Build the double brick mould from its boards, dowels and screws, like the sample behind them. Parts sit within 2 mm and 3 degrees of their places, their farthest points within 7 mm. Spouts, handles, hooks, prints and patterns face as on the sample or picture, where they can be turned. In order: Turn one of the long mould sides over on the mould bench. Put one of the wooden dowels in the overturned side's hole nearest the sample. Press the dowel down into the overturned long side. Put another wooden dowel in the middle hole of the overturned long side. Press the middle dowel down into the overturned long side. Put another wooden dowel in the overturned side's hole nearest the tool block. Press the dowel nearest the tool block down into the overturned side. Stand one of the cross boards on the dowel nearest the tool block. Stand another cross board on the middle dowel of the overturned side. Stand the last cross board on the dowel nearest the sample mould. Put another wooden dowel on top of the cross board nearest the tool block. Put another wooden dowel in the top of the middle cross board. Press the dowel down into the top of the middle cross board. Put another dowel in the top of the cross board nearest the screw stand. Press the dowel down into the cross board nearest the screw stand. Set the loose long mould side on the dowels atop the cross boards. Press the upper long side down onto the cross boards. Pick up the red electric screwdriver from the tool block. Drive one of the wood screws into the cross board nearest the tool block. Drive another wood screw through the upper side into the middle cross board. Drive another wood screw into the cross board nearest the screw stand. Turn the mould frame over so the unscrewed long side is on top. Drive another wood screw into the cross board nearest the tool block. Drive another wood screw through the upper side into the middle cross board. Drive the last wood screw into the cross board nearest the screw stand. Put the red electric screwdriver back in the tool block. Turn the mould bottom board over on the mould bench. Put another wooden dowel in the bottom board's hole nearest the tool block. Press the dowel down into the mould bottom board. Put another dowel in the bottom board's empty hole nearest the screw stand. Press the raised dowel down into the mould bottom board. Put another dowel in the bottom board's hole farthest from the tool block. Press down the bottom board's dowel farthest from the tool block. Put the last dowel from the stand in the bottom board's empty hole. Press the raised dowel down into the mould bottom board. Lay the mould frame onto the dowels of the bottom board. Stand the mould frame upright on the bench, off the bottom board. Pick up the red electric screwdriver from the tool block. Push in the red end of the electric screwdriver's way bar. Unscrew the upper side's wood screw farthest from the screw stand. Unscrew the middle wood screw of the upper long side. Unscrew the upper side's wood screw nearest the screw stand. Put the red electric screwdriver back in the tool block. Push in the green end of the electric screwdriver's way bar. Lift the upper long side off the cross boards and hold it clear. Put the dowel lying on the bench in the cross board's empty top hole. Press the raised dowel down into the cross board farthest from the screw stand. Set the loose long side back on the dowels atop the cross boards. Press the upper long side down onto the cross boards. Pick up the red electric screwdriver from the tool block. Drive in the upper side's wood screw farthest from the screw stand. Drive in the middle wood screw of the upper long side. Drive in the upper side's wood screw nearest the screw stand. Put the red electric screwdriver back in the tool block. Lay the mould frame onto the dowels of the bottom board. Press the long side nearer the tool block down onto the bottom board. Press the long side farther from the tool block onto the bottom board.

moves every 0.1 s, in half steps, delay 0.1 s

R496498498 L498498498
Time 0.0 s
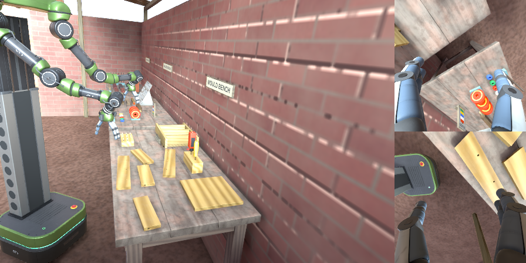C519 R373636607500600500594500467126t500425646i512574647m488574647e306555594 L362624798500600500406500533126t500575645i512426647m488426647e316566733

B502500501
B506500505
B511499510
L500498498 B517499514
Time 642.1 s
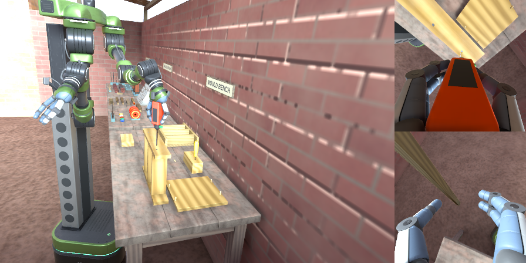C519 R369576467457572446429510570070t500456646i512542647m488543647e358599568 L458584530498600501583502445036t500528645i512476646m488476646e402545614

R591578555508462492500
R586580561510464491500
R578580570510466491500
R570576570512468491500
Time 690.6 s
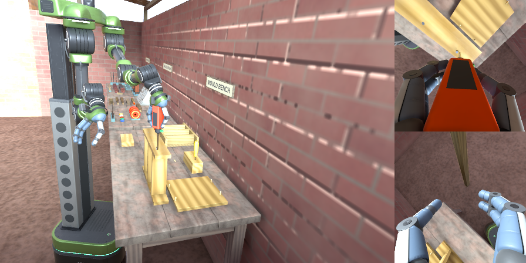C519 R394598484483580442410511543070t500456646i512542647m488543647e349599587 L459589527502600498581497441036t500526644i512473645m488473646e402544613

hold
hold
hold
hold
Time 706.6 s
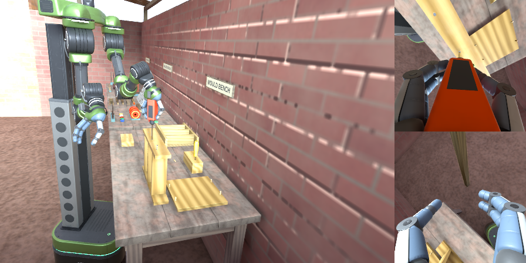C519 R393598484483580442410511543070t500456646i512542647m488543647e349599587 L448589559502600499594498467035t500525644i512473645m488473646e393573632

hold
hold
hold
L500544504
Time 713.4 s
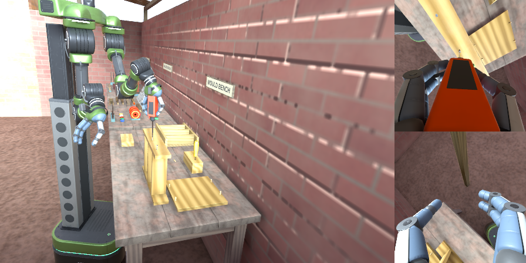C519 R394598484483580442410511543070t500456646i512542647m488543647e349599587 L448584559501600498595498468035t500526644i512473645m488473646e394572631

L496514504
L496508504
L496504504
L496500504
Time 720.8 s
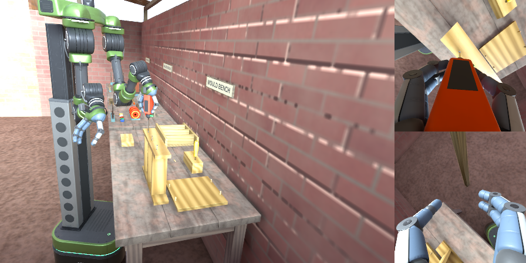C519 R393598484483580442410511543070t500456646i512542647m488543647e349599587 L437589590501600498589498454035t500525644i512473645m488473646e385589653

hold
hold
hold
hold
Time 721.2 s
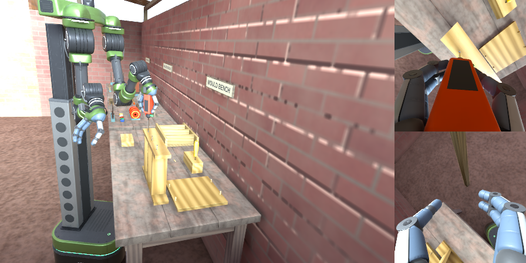C519 R393598484483580442410511543070t500456646i512542647m488543647e349599587 L437589589501600498589498455035t500525644i512473645m488473646e385589653

hold
hold
hold
L500540504
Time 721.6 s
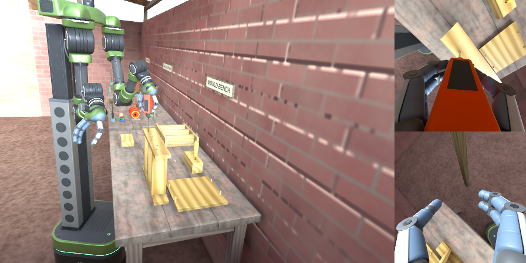C519 R393598484483580442410511543070t500456646i512542647m488543647e349599587 L437589589501600498589498455035t500525644i512473645m488473646e385589653

L500534504
L500528504
L500526502
L500524502
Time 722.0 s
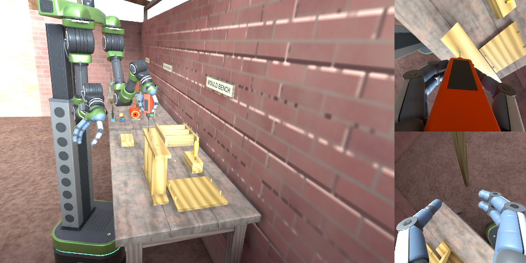C519 R393598484483580442410511543070t500456646i512542647m488543647e349599587 L437588590501600498589498455035t500525644i512473645m488473646e385589653

hold
L498522504
hold
hold
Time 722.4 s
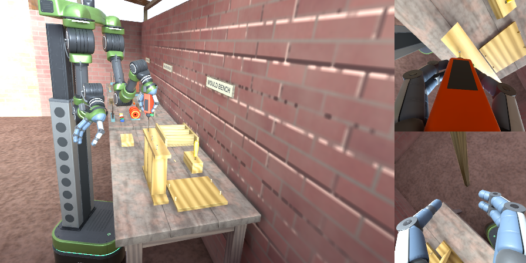C519 R394598484483580442410511543070t500456646i512542647m488543647e349599587 L438588589501600498589499455035t500525644i512473645m488473646e385589652

L498522504
hold
hold
L500522502
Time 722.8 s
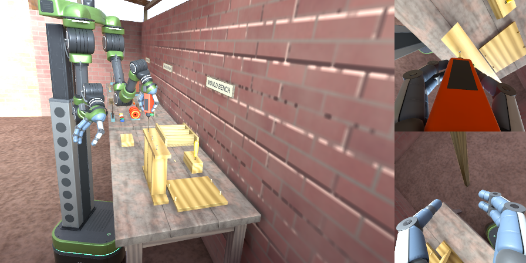C519 R394598484483580442410511543070t500456646i512542647m488543647e349599587 L437588590501600498589498455035t500525644i512473645m488473646e385589652

hold
hold
L498522504
hold
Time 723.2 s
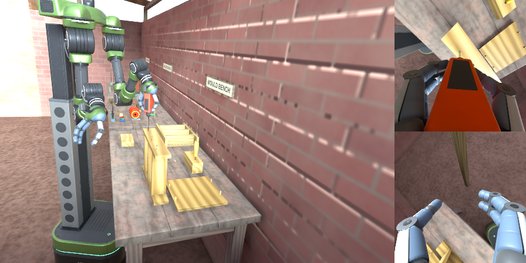C519 R394598484483580442410511543070t500456646i512542647m488543647e349599587 L438587589501600498589499455035t500525644i512473645m488473646e386589652

hold
hold
L498522504
hold
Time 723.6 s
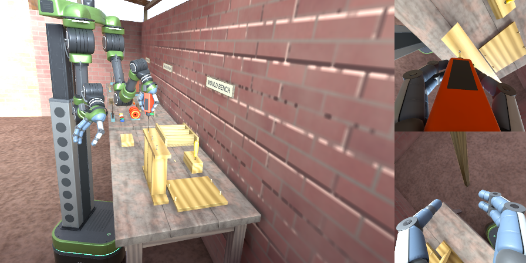C519 R394598484483580442410511543070t500456646i512542647m488543647e349599587 L438587590501600498589498455035t500525644i512473645m488473646e386589652

L500522502
hold
L498522502
L498522504
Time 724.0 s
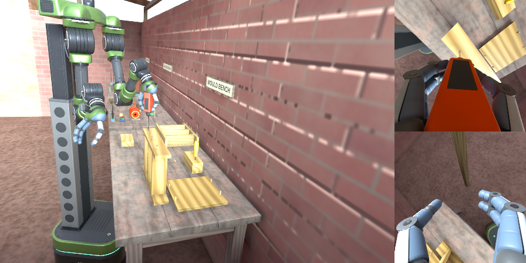C519 R394598484483580442410511543070t500456646i512542647m488543647e349599587 L438586589501600498589499455035t500525644i512473645m488473646e386588652

hold
L498522504
hold
L498522502
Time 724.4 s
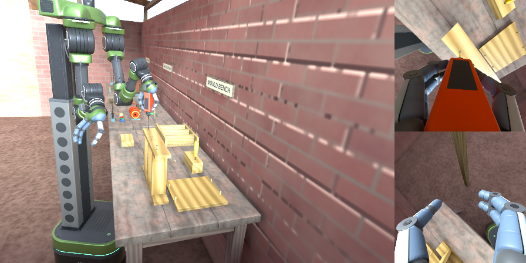C519 R394598484483580442410511543070t500456646i512542647m488543647e349599587 L437586590501600498589498455035t500526644i512473645m488473646e386588652

L500522502
L500522502
hold
L498522504
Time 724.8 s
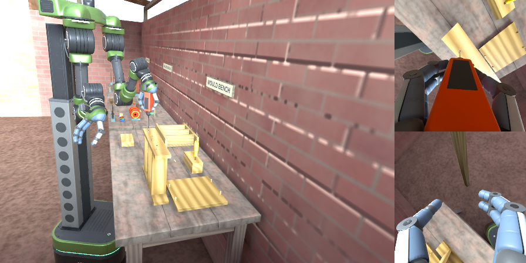C519 R394598484483580442410511543070t500456646i512542647m488543647e349599587 L438586589501600498589498455035t500525644i512473645m488473646e386588651

L498522504
L498522504
hold
L498522502
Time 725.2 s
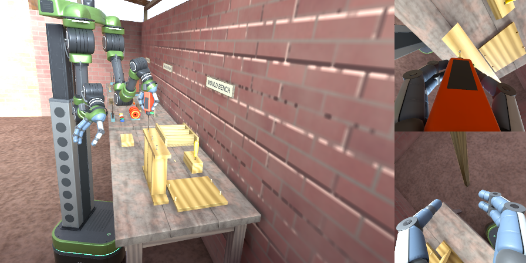C519 R394598484483580442410511543070t500456646i512542647m488543647e349599587 L437585590501600498589498455035t500526644i512473645m488473646e386588651

L500522502
L500522502
hold
L498522504
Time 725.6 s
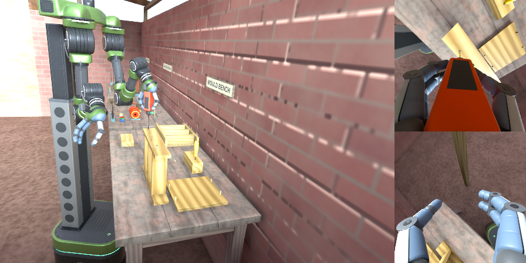C519 R394598484483580442410511543070t500456646i512542647m488543647e349599587 L438585589501600498589498455035t500525644i512473645m488473646e386588651

L498522504
hold
L498522504
hold
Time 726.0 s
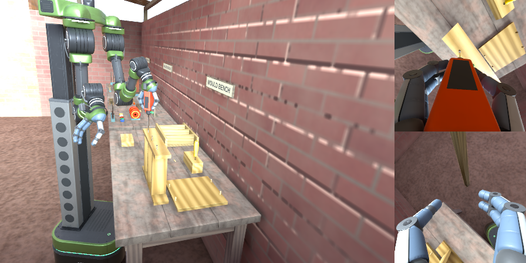C519 R394598484483580442410511543070t500456646i512542647m488543647e349599587 L438584590501600498590498455035t500526644i512473645m488473646e386588651

L498522504
hold
L498522504
hold
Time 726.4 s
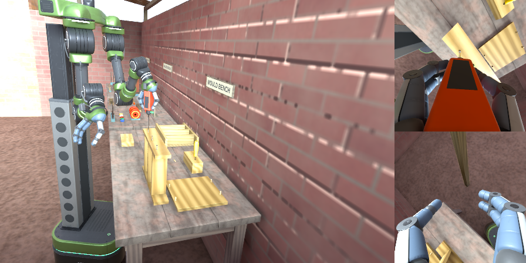C519 R394598484483580442410511543070t500456646i512542647m488543647e349599587 L438584589501600498590498456035t500526644i512473645m488473646e386588651

hold
hold
L498518504
hold
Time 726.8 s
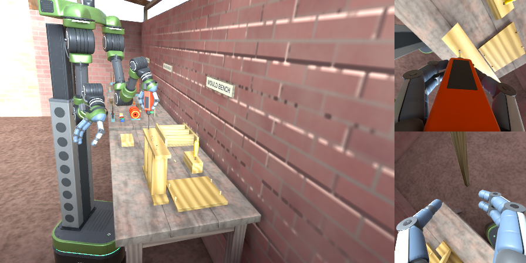C519 R394598484483580442410511543070t500456646i512542647m488543647e349599587 L438584590501600498590498456035t500526644i512473645m488473646e386588651

L498516504
hold
hold
hold
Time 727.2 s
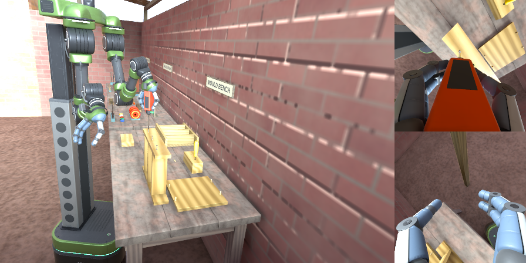C519 R394598484483580442410511543070t500456646i512542647m488543647e349599587 L438584590501600498590498456035t500526644i512473645m488473646e386588651

hold
hold
hold
hold
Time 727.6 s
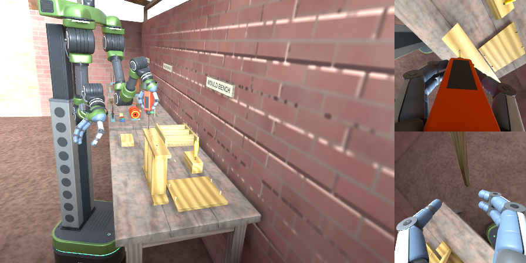C519 R394598484483580442410511543070t500456646i512542647m488543647e349599587 L438584590501600498590498456035t500526644i512473645m488473646e386588651

L498510504
L498504504
L498498504
L496494504
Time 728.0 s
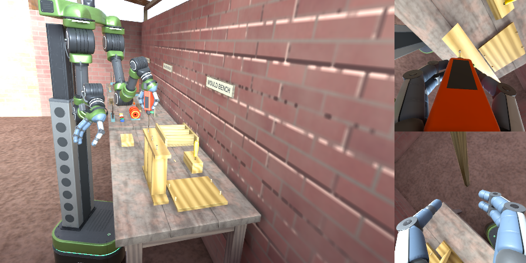C519 R394598484482580442410511543070t500456646i512542647m488543647e349599587 L438584590500600498590499456036t500526644i512473645m488473646e387588650

L496494502
L496494502
hold
hold
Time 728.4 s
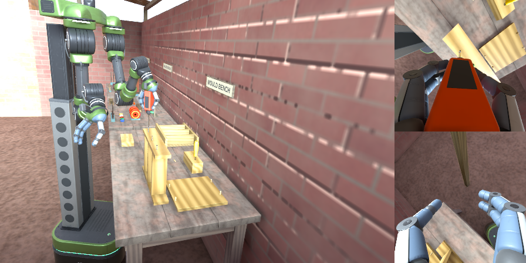C519 R394598483482580442410511543070t500456646i512542647m488543647e349599587 L438584590500600499590499456036t500526644i512473645m488473646e387587650

hold
hold
L498496502
L498494504
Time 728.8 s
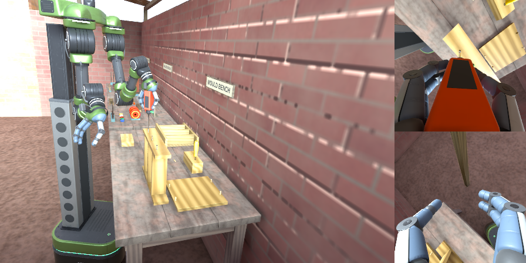C519 R394598484482580442410511543070t500456646i512542647m488543647e349599587 L438584590500600499590499456036t500526644i512473645m488473646e387587650

L496492506
L496492508
L494494508
L495494510
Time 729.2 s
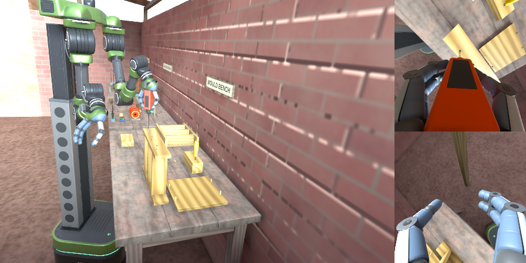C519 R394598483482580442410511543070t500456646i512542647m488543647e349599587 L438583590500600498590499456036t500526644i512473645m488473646e387587650

L495494510
L495494512
L495494512
L493494514
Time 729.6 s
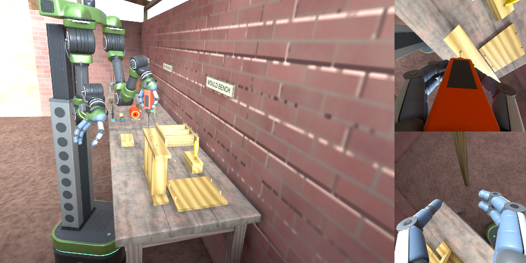C519 R394599483482580442410511543070t500456646i512542647m488543647e349599587 L437582591500600498590499456036t500526644i512474645m488474646e387588651

L493494516
L491494519
L493492518
L495492512
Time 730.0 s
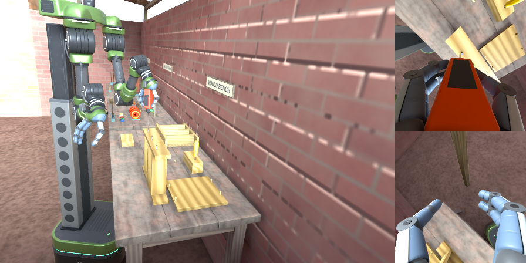C519 R394598484482580442410511543070t500456646i512542647m488543647e349599587 L436582594500600498590499456036t500526644i512474645m488474646e386588652

L496494506502500500500
hold
hold
hold
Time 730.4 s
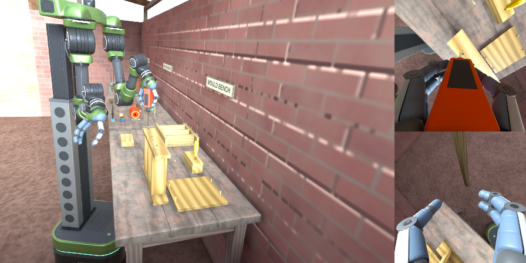C519 R394598484482580442410511543070t500456646i512542647m488543647e349599587 L436581594500600499590499456036t500526644i512474645m488474646e386588652

R522498537512490499500 L511500517500496500500
R548500571522480499500 L528508534500490500500
R568500598532472498500 L541526548500484500500
R574502604534470500500 L547544557498482500500
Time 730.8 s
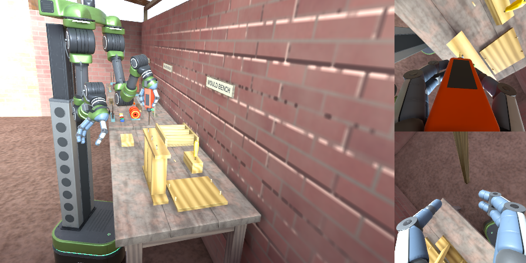C519 R398599488485583446408509539070t500456646i512542647m488543647e348599587 L438582596500600499591500458036t500526644i512474645m488474646e387589653

R574502606536470502500 L549556557500480500500
R574506606536470504500 L551558557500480500500
R574506606536472504500 L547558557500480498500
R574508606536472506500 L550574561502480500500
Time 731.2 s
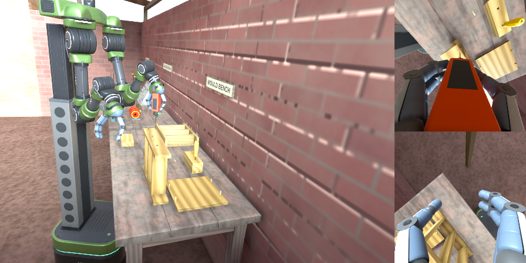C519 R411600507493592462403502523070t500456646i512542647m488543647e350599583 L447589605500600498595499469036t500526644i512474645m488474646e387591660

R578510608537472508500 L548596567504480504500
R581510609537472510500 L546612567506480508500
R504500498498500500500 L504498500500500502500
L489480483500506504500i500516494m500518492
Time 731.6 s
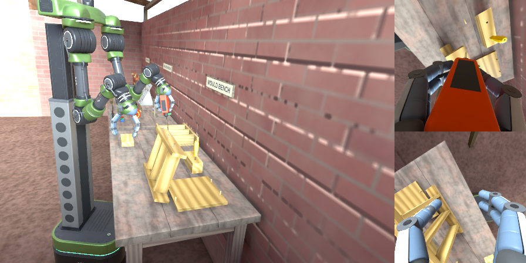C519 R425602527493598482400494504070t500456646i512542647m488543647e356600577 L458599617506600497598493481036t500532643i512480645m488479646e384595668

R459492452 L492436474496506496500t500465487i500524491m500525490
hold
hold
R516506529514494503500 L490518495500504506500
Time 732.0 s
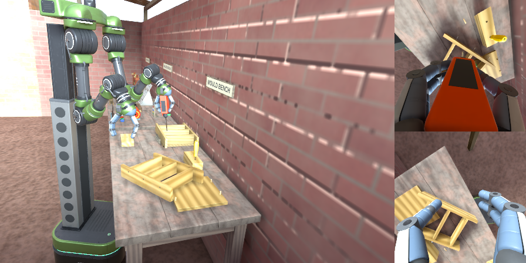C519 R420601520494597475401497510070t500456646i512542647m488543647e354600579 L457593613508600495597491478036t500530644i512478645m488477646e386593665

R533514552528488506500 L483542485501510510500
R544520566539484510500 L472560474503514510500
R544520570541482510500 L468562470503514510500
R540520570543482510500 L466560470503514510500
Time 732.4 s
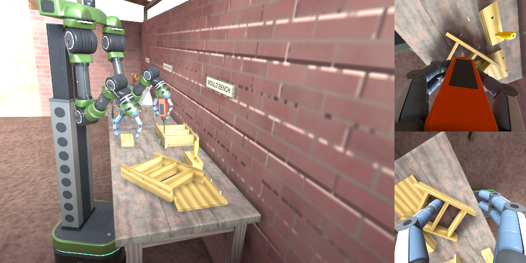C519 R425603527492599487400493504070t500456646i512542647m488543647e357599576 L454598611503600495596496474036t500530644i512478645m488477646e385594666

R540520572543482510500 L466558470503514510500
R542520572543480510500 L466554472502514508500
R544522572543480510500 L475550477502512508500
R544522572543482510500 L481532487
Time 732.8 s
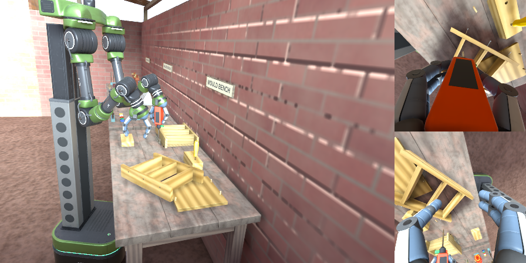C519 R432607539486598511401487490070t500456646i512542647m488543647e364599571 L449609605497600498594502466036t500530644i512478645m488477646e381595667

R542522572543482510500 L492514494
R542522572543482510500
R542522572543482508500
R544522574543482508500
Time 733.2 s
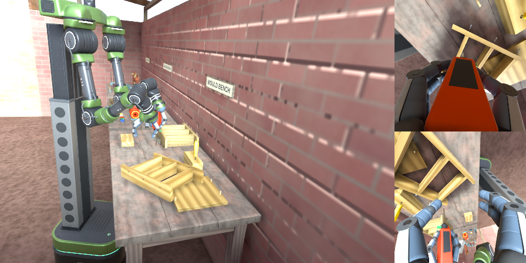C519 R440611552477591534404485475070t500456646i512542647m488543647e371598568 L447614603494600498593505463036t500530644i512478645m488477646e380595667

R544522574543482508500 L498496502
R544522574543482510500
R544524572543482510500
R544524572543482510500
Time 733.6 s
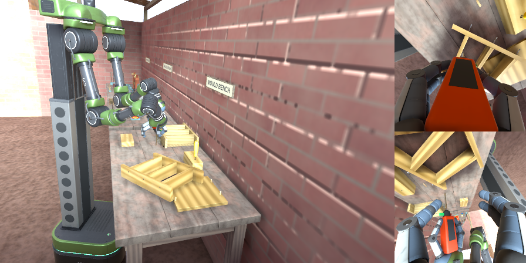C519 R448615565467579552409488461070t500456646i512542647m488543647e377596566 L447614603494600498593505463036t500530644i512478645m488477646e380595667

R542524572543482508500
R542524574543482508500
R536522574541484508500
R508518568530488506500
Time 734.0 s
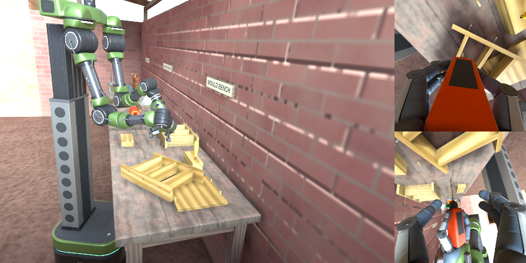C519 R457620579455558567415495447070t500456646i512542647m488543647e388592565 L447614603494600498593505463036t500530644i512478645m488477646e380595667

R479512559520492505500
R470506540
R479500521
hold
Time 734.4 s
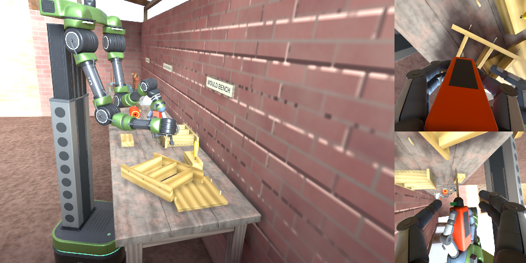C519 R455622588450548571418499443070t500456646i512542647m488543647e387593567 L447614603494600498593505463036t500530644i512478645m488477646e380595667

hold
hold
hold
hold
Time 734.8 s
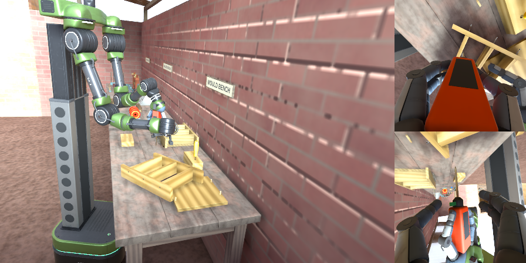C519 R455622588450548572418500443070t500456646i512542647m488543647e387593567 L447614603494600498593505463036t500530644i512478645m488477646e380595667

hold
R496500500
hold
hold
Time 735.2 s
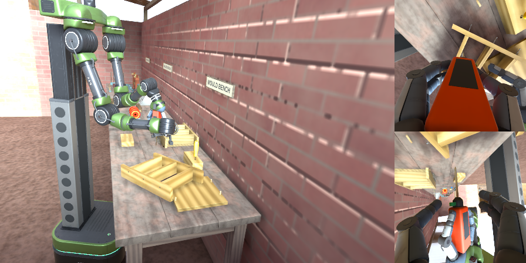C519 R455622588450548572418500443070t500456646i512542647m488543647e387593567 L447614603494600498593505463036t500530644i512478645m488477646e380595667

hold
hold
R482494509
R469490514
R461492518
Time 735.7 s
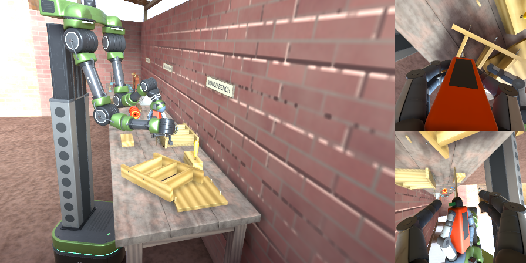C519 R454621589450548572418500443070t500456646i512542647m488543647e386593567 L447614603494600498593505463036t500530644i512478645m488477646e380595667

R465494516
R473496514
R479498511
R485498511
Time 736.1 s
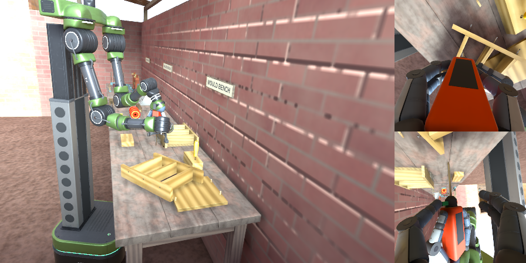C519 R448621591450549572418500443070t500456646i512542647m488543647e380596570 L447614603494600498593505463036t500530644i512478645m488477646e380595667

R484500509
R484500509
R486498507
R490498507
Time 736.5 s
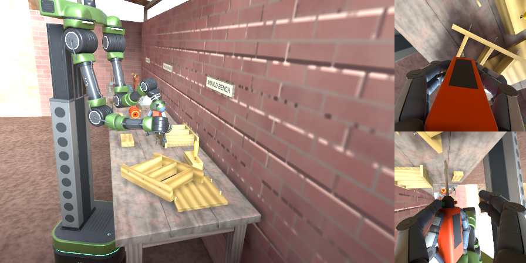C519 R446621592450548572418500443070t500456646i512542647m488543647e378596570 L447614603494600498593505463036t500530644i512477645m488477646e380595667

R492498504
hold
L498496504498500498500
hold
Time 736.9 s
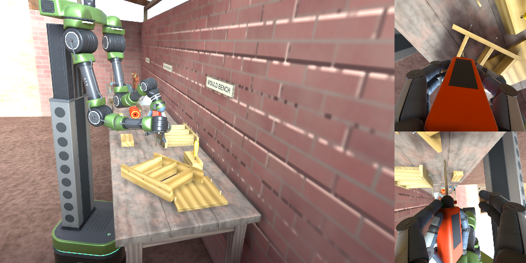C519 R445621592450549572418500443070t500455646i512542647m488543647e377596571 L447614603494600498593505463036t500529644i512477645m488477646e380595667

hold
Rt500502500
hold
hold
R506500498 L535506522500486500500
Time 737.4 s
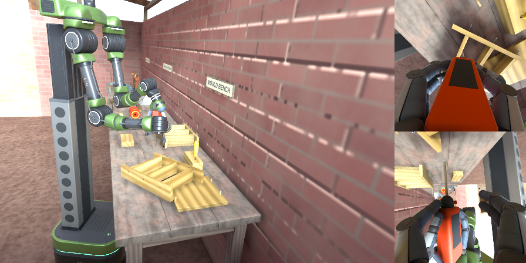C519 R445621593450548572418500443071t500455646i512542647m488543647e377596571 L447614603495600498593504463036t500529644i512477645m488477646e380595668

R518498493 L573514542500474500500
R529498486t500504500 L601520554502464500500t500466486i500526490
R539500482 L608520562500460498500
R551500475t500503500 L608524562502460500500
